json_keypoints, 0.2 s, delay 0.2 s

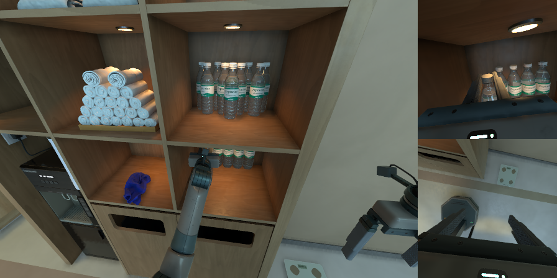R 383 -385 1073, 0 0 -100, 0 -100 0, 128. L 838 87 1098, 100 2 2, 2 -100 0, 31. Base. Head 6 29. Camera 146 6 1508, 87 9 -48, 10 -99 0
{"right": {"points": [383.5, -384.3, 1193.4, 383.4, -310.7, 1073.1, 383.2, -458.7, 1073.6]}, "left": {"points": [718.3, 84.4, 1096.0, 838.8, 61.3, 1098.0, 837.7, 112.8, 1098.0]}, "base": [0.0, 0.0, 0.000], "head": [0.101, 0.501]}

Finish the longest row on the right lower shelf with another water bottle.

{"right": {"points": [383.4, -384.3, 1193.4, 383.3, -310.6, 1073.2, 383.0, -458.6, 1073.6]}, "left": {"points": [830.0, 73.6, 1088.5, 951.8, 78.4, 1092.7, 942.0, 121.8, 1092.2]}}
